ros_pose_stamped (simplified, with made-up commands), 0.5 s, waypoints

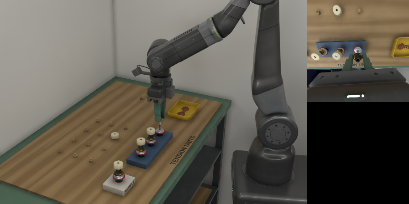R 426 -70 105, 0 0 -100, -25 -97 0, 29. Camera 285 1140 780, 12 -88 -46, -99 -14 0
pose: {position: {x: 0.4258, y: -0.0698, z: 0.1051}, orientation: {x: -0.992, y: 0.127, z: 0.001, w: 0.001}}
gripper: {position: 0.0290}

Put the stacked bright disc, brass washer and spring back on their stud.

pose: {position: {x: 0.4264, y: -0.0692, z: 0.0984}, orientation: {x: -0.992, y: 0.127, z: 0.001, w: 0.001}}
gripper: {position: 0.0204}
